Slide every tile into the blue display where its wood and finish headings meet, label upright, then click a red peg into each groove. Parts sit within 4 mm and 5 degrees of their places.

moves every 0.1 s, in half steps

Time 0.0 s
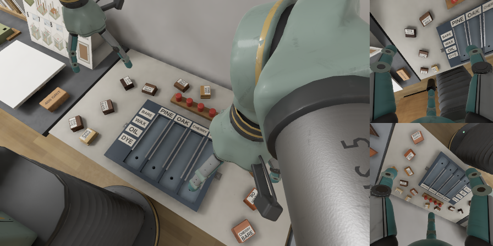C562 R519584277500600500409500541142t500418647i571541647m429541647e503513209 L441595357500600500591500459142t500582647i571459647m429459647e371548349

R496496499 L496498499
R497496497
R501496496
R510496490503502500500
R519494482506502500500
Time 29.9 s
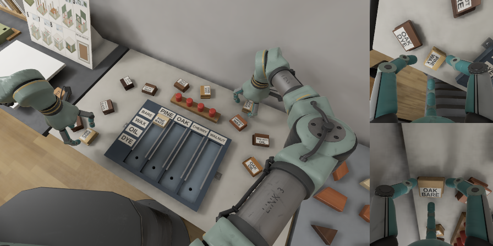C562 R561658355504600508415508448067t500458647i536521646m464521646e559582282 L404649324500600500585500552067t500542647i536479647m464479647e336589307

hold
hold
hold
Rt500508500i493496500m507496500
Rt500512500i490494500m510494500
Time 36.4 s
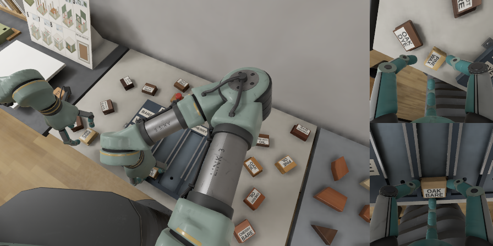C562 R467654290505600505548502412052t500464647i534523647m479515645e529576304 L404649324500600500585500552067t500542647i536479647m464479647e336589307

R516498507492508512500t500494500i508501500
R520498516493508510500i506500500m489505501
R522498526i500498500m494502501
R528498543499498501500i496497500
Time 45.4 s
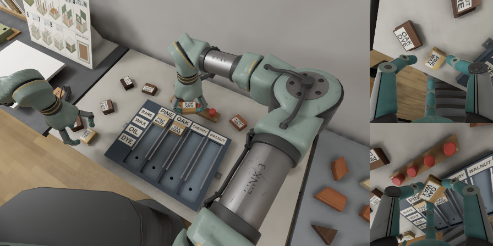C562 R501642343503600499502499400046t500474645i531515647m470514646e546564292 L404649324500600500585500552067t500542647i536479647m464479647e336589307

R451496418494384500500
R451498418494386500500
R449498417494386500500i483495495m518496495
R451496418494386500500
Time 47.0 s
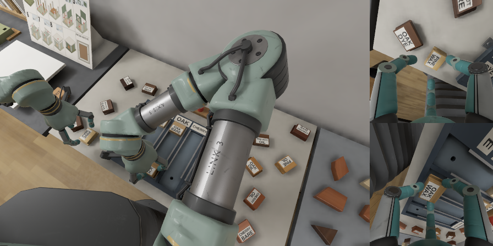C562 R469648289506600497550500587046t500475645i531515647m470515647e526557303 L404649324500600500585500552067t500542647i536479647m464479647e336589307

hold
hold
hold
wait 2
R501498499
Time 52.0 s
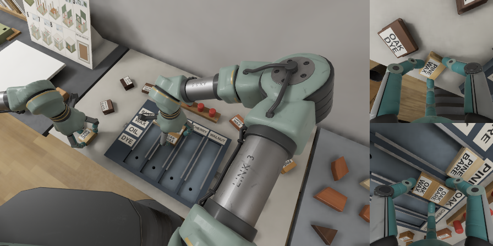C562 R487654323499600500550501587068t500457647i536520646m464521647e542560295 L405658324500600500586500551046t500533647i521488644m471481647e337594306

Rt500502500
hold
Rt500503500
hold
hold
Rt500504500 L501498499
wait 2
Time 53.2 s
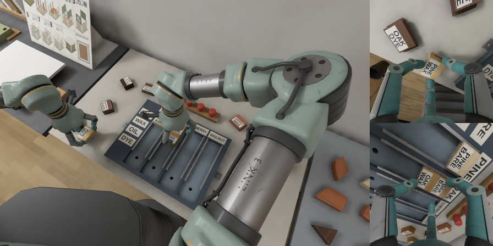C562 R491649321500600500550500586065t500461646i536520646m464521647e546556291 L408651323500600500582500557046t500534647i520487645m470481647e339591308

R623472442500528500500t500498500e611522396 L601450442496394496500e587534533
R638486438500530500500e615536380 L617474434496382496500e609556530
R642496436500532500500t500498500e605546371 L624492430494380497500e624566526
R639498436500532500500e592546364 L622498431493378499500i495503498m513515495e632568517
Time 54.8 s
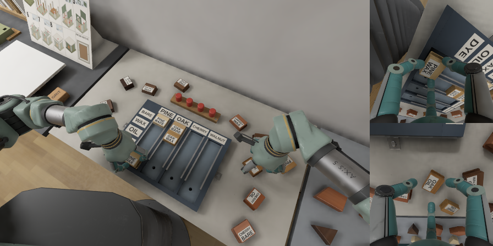C562 R555649293500600500585500553067t500459646i536520646m464521647e581574230 L453649298506600497449506586046t500534647i520488645m470481647e383607314

hold
hold
R496494499 L496498499
R494494497 L494498497
hold
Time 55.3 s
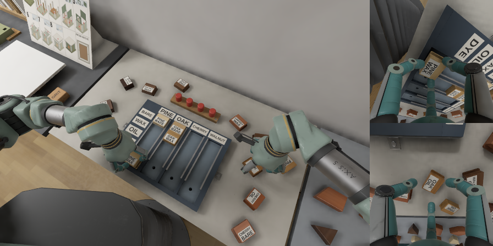C562 R555649293500600500585500553067t500459646i536520646m464521647e581574230 L453649298506600497450506586046t500534647i520488645m470481647e383607314

Li497503499
hold
hold
R499514499 L497504500504496498500
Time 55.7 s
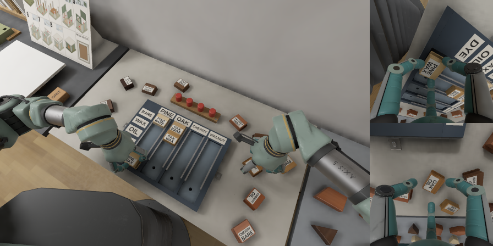C562 R554649293500600500585500553067t500459646i536520646m464521647e581574230 L453649298506600497450506586046t500534647i520488645m470481647e383607314

R497532497501502499500 L497510500507494498500e496498502
R498542496 L497514500507494498500e496496502
R497538497 L497514500e497492503
R499528499 L494510500e494492503
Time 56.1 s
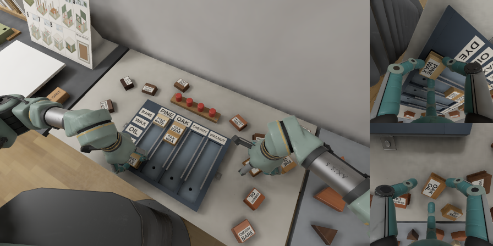C562 R554656293500600500585500552067t500459646i536520646m464521647e581575231 L453652298507600501447503585046t500534647i520488645m470481647e382607314

R499516499 L493504502e492490503
R499506499e499506504 L490500502501500501500e493486504
L490498502e499484504
L493504502503500506500e507480507
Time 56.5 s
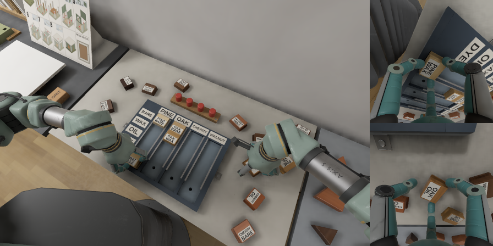C562 R554658293500600500586500552067t500459646i536520646m464521647e581575232 L452652298506600501447502585046t500533647i521488645m470481647e381605315

L494508500506500508500t500487495e516480507
L494510500506500511500e520476508
L494510500e517480505
Li496502498
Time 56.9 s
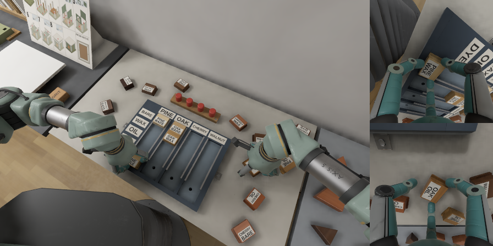C562 R555658293500600500586500552067t500459646i536520646m464521647e581576232 L452654298502600504448498585046t500531646i521488645m469479647e384601316

R497496497 L494504500
L494500500501498501500
hold
hold
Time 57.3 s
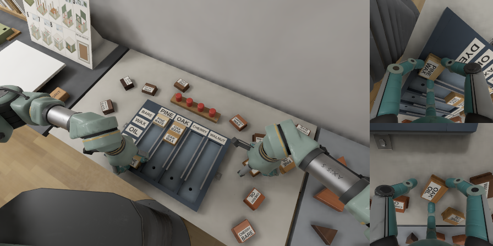C562 R554658293500600500585500552067t500459646i536520646m464521647e581576232 L452654298501600505448497585046t500531646i521487645m469479647e384600317

Rt500504500i497498500m504498500 L494498500t500492498i497501499m511513496
Rt500511500i490494500m510494500 L494496500t500497499i499500499m504505499
Rt500511500i490494500m510494500 Lt500501500i501500500m499500500
Rt500511500i490494500m510494500 Lt500502500i502499500m498499500
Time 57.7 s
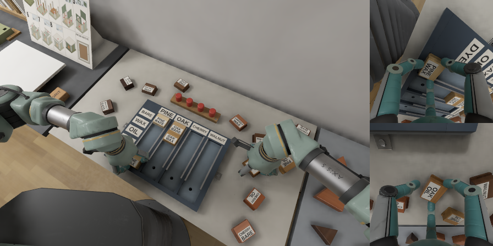C562 R554658293500600500585500552053t500468646i531517647m469517647e581576232 L452654299501600505448497585048t500531646i521486645m468477647e384600317

Rt500511500i501502499m500501499 Lt500504500i503499500m498500500
Rt500500499i495499498m505499498 L499498501499502501500t500505500i504498500m497500500
Rt500501499i490497497m510496497 L504496504496512502500t500507500i511494501m494500499
Rt500503497i485493495m516492495 L512496508492520500500t500506501i511494502m494501500
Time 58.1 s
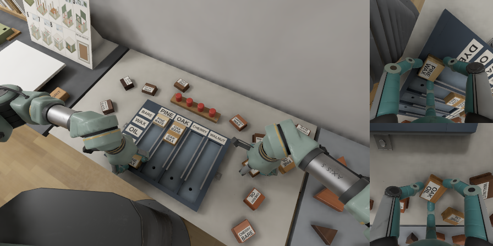C562 R554658293500600500585500552048t500473646i531516646m469516647e581576232 L452654299500600504449497586057t500536646i526484645m464476647e385600317

Rt500507497i483492495m517492494 L518496519493518502500t500505501i510495502m497501500
L521496533m501502500
Rt500505498m516494495 L530496550500496500500m504503500
Ri483495495 L537498565500488500500
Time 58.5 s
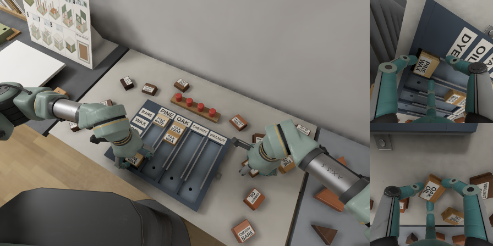C562 R554658293500600500585500552045t500475645i531514646m470514646e581576232 L456654304499600500456500590068t500541647i535479647m462478647e387598317

L545498575500486500500
L547498582500490500500
L548496583
L545496581
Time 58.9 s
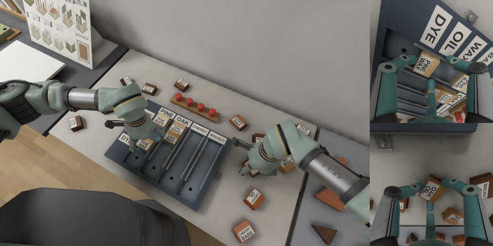C562 R554658293500600500585500552045t500475645i530514646m470514646e581576232 L464654319499600500450500586067t500541647i536479647m464479647e394596317

L538496571
L532498557
L520498538
L511498521
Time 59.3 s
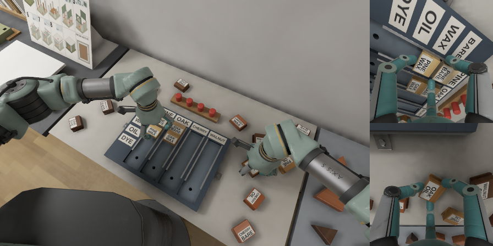C562 R554658293500600500585500552045t500475645i530514646m470514646e581576232 L470654329499600499450500586067t500541647i536479647m464479647e402593316

L503496508
hold
hold
hold
R493472499m517495495 L494474500
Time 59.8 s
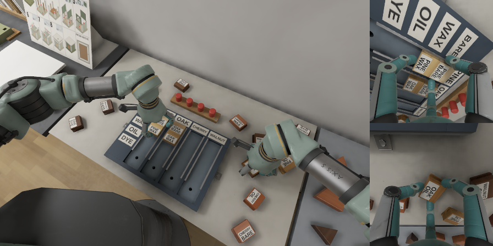C562 R554658293500600500585500552045t500475645i530514646m470514646e581576232 L471654331499600500450500586067t500541647i536479647m464479647e403593316

R483446498500498500500 L488450507501506499500i500501499
R449426496500492500500 L461430530501536499500
R411428493499484499500 L434432553499570499500
R372448493497478497500i483496495 L408450578500600500500
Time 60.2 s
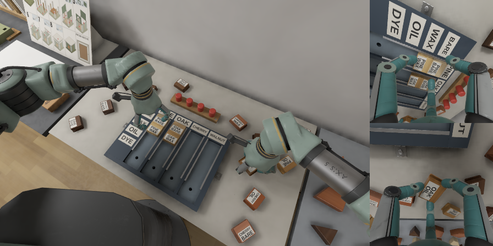C562 R547648293500600501583500555045t500475645i530514646m470514646e581574233 L466645336500600501466499594067t500541647i536480646m464479647e397585318

R351472495496474496500e477466610 L393474591499612499500e430458511
R343492492496472496500m517496495e461468636 L388492596500614500500e435472505
R340496492497472497500e447470650 L393498591500608500500
R341498497497472500500 L412496576500584500500
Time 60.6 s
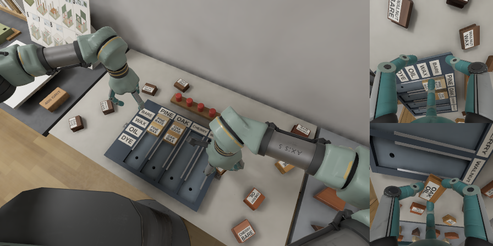C562 R521645292504600499573498568045t500475645i530514646m470514646e575568254 L448642352500600500532500595067t500541647i536480646m464479647e385578320

R340496501497472500500 L431494556500554500500
R340498504497472500500 L460496531501528501500
R340498501496472499500 L479498513
R341500497497472500500
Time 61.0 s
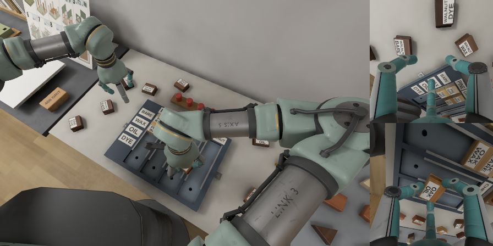C562 R493645293505600497560499580045t500475645i530514646m470514646e557567283 L439642360500600500555500584067t500541647i536480646m464479647e381576320

R351504489497474500500 L497498497
R381514481497482500500
R416520476500490500500t500504499
R453518480500496500500
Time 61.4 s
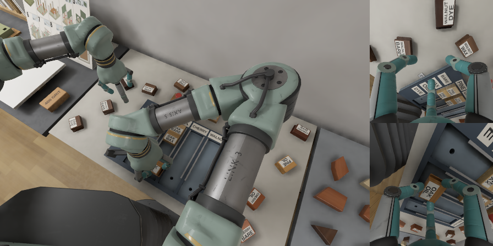C562 R473647291506600496550500586045t500475645i530514646m470514646e534570301 L439642360500600500555500584067t500541647i536480646m464479647e381576320

R481510488
R496504496
hold
Ri482496495
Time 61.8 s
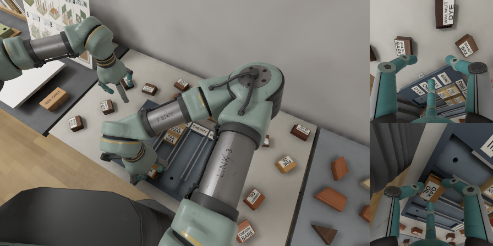C562 R469649289506600496549500587045t500475645i530514646m470514646e531572303 L439642360500600500555500584067t500541647i536480646m464479647e381576320

hold
hold
R500504500504498501500
R499510501506496503500
R500516500
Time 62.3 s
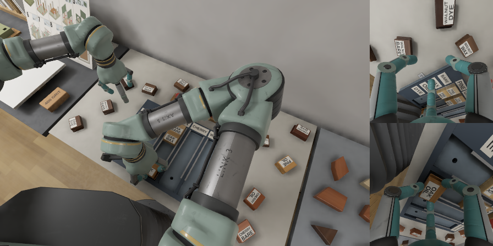C562 R469650290506600498549499587045t500475645i530514646m470514646e531572303 L439642360500600500555500584067t500541647i536480646m464479647e381576320

R500516500503498500500
R497510500
R493504502
R490500502501500501500
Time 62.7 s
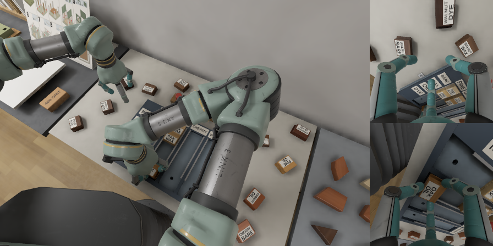C562 R469652290505600499548498588045t500475645i530514646m470514646e531574303 L439642360500600500555500584067t500541647i536480646m464479647e381576320

R493500502
R494502500504500507500m518496495
R496504499505500510500i484495495
R496508499506500511500
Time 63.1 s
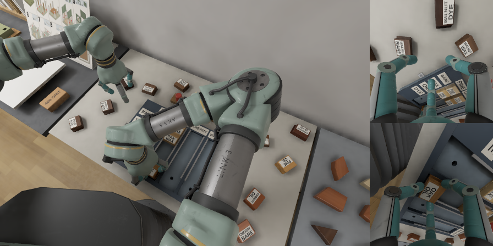C562 R468653290503600501548498588045t500475645i529515646m468515647e532575303 L439642360500600500555500584067t500541647i536480646m464479647e381576320

R497508500m520496494
hold
hold
hold
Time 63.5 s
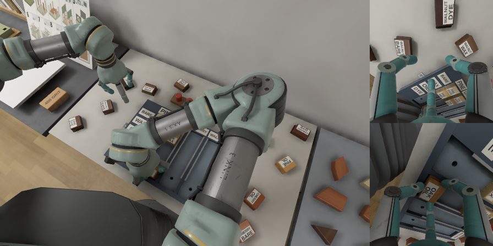C562 R468654290500600502548498588045t500475645i529515646m468515647e534576302 L439642360500600500555500584067t500541647i536480646m464479647e381576320

R494498500t500502499i492498498m510498498
R494496500t500499500i500499500m501500500
Rt500498500i501501500m499501500
Rt500497500i503502500m499501500
Rt500496500i504502500m498502500
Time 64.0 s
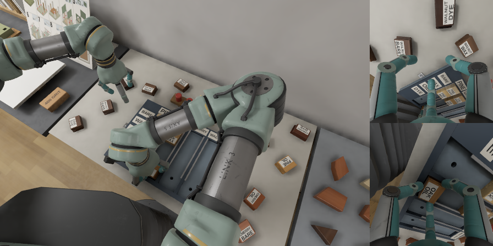C562 R468654290500600502548498588051t500472645i530516646m465515647e534576302 L439642360500600500555500584067t500541647i536480646m464479647e381576320

R500498500t500490501i507505500m496505500
R504496504497510500500t500489501i505504500m495507499
R510496510494520500500t500490501m496507499
R515496519i501502500m499504500
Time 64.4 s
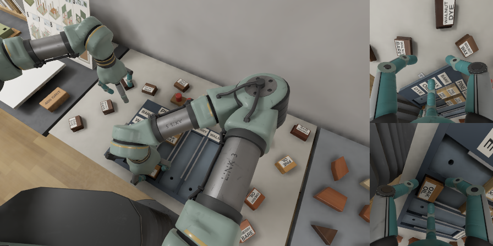C562 R469654292499600500554500584068t500461646i536520646m460522646e535576301 L439642360500600500555500584067t500541647i536480646m464479647e381576320

R519498529m503499500
R528498546500496500500
R536498558500490500500m503498500
R543498568501488499500
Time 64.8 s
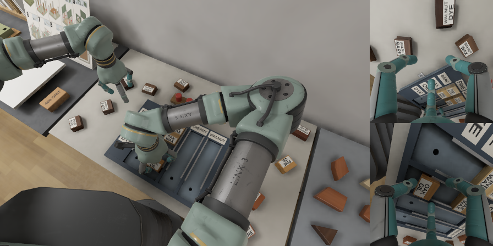C562 R474654300499600500553501585067t500459646i536520646m463521646e540575298 L439642360500600500555500584067t500541647i536480646m464479647e381576320

R543496571501490499500
R537496565
R530498553500496500500
R520498535
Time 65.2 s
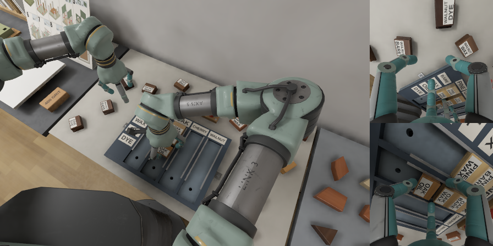C562 R481654312500600500549501587067t500459646i536520646m464521646e545572295 L439642360500600500555500584067t500541647i536480646m464479647e381576320

R512498519
hold
hold
hold
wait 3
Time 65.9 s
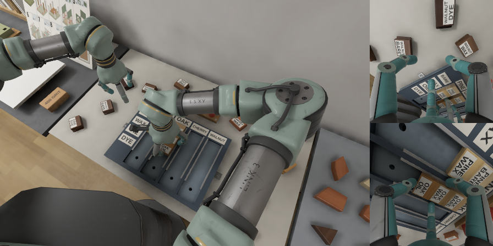C562 R482654313500600500549500587068t500458646i536520646m464521646e546572294 L439642360500600500555500584067t500541647i536480646m464479647e381576320

R500498500
hold
hold
R499498499t500502500
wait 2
R501478496t500503500
R504460496500506500500
R506448497500532500500
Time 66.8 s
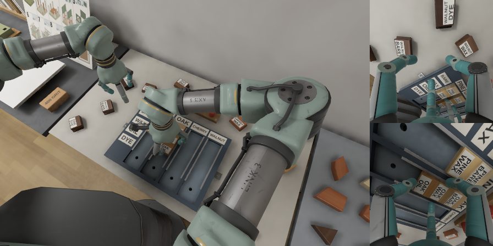C562 R482653313500600500549500587067t500458647i536520646m464521646e546570293 L439642360500600500555500584067t500541647i536480646m464479647e381576320

R505452494500560500500t500501500
R504454493500568500500t500499500
R504458493500560500500
R501470496500538500500
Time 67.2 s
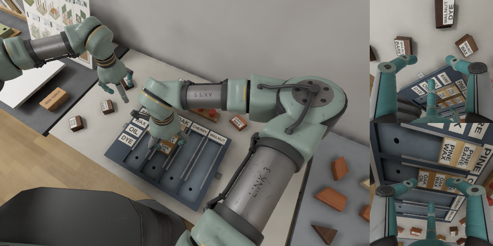C562 R484644313499600500574500567066t500460647i536520646m464521646e549567291 L439642360500600500555500584067t500541647i536480646m464479647e381576320

hold
hold
hold
B500500499
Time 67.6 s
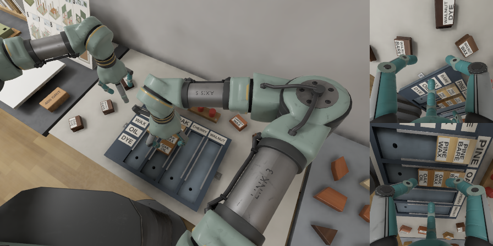C562 R484642313499600500582501558067t500459647i536520646m464521646e549567291 L439642360500600500555500584067t500541647i536480646m464479647e381576320

B501500492
B501501480
B502502465
B504503452
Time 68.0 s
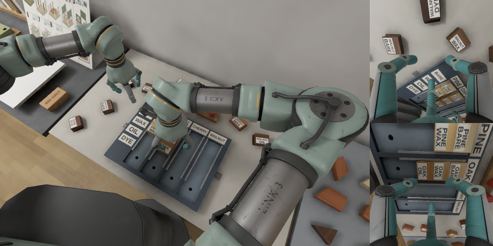C562 R490642310499600500585500552067t500459647i536520646m464521646e553567285 L449642360500600500560500580067t500541647i536480646m464479647e386576323

B505503441
B505504432
B506504426
B506504423
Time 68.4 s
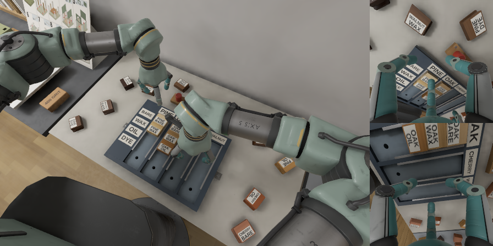C562 R507642299499600500594501534067t500459647i536520646m464521646e562567264 L476642357500600500575500566067t500541647i536480646m464479647e406576333

B506504424
B506504427
B505503434
B504503443
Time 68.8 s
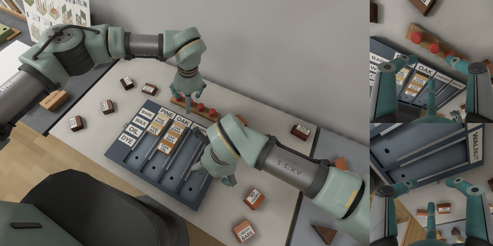C562 R520642287499600500599501516067t500459647i536520646m464521646e569567239 L500642349500600500586500551067t500541647i536480646m464479647e431576339

B503502455
B503502468
B501501483
hold
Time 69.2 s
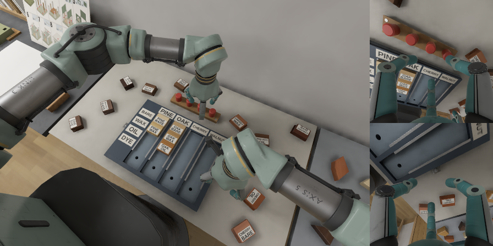C562 R526642279499600501600501506067t500459647i536520646m464521646e570567226 L513642343500600500591500542067t500541647i536480646m464479647e442576340

hold
hold
hold
R500498494
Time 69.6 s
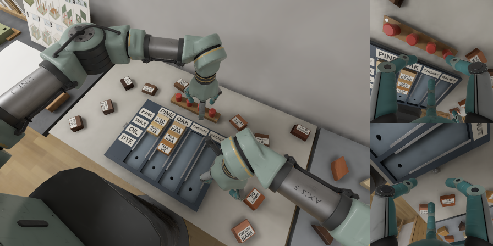C562 R526642279499600501600501506067t500459647i536520646m464521646e570567226 L513642343500600500591500542067t500541647i536480646m464479647e442576340

R509500476
R520502450500502500500
R535506415500506500500
R547508385500508500500
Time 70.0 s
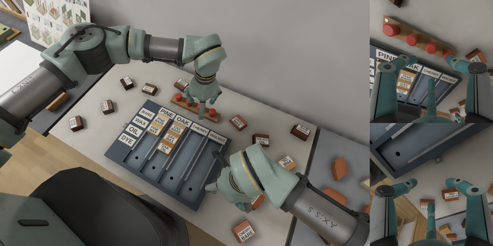C562 R530643270499600501600501504067t500459647i536520646m464521646e572567218 L513642343500600500591500542067t500541647i536480646m464479647e442576340

R557512369499510499500
R555518368499508499500
R545524391499506499500
R531528423499504499500
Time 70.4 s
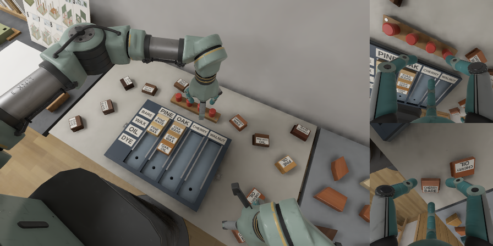C562 R540647248500600501600500500067t500459647i536520646m464521646e574570191 L513642343500600501591500542067t500541647i536480646m464479647e442576340

R516522457
R505514483
L496498502
hold
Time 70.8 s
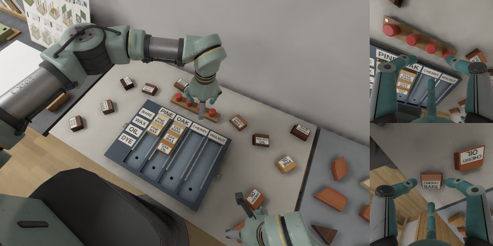C562 R541649245500600500600500499067t500459647i536520646m464521646e573572185 L513642343500600500591500543067t500541647i536480646m464479647e442576340

hold
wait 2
R497514497500502500500
R497530497
R497542497500502500500
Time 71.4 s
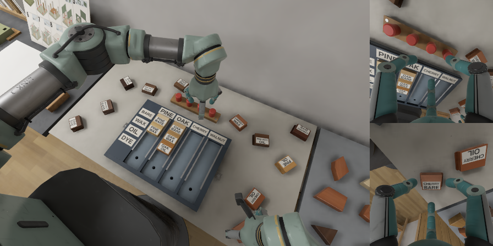C562 R541652244500600500600500498067t500459647i536520646m464521646e573573185 L513642343500600500591500542067t500541647i536480646m464479647e442576340

R496540499
R496528499
R497516500
hold
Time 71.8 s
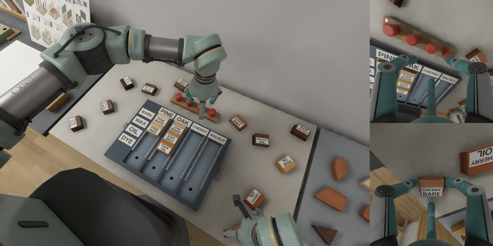C562 R541658244500600500600500498067t500459647i536520646m464521646e573576186 L513642343500600500591500542067t500541647i536480646m464479647e442576340

R497500500
hold
hold
Rt500508500i493496500m507496500 L473498502500504500500
Rt500512500i490494500m510494500 L446498505500510500500
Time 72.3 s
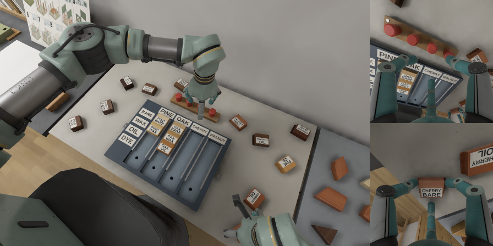C562 R541658244500600500600500498060t500463647i533519646m466519647e574577186 L511642344500600501591500541067t500541647i536480646m464479647e441576340

Rt500512500i490494500m510494500 L410498511500522500500
Rt500499500i501500500m510494500 L386496514500534500500
Rt500501499i499498499m508496500 L366498517500544500500
Rt500507498i493494498m503498499 L356498516499548499500
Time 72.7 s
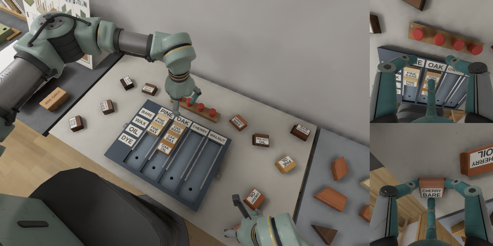C562 R541658244500600500600500498050t500465647i532519647m478513647e574576186 L491642346500600501598500522067t500541647i536480646m464479647e424574348

Rt500513496i487491496m506497496 L352498518499550501500
Rt500515496i484489495m508495495 L352498518499550501500
Rt500513496 L353498516499550501500
R499494499i486486494m506497497 L352498518499550501500
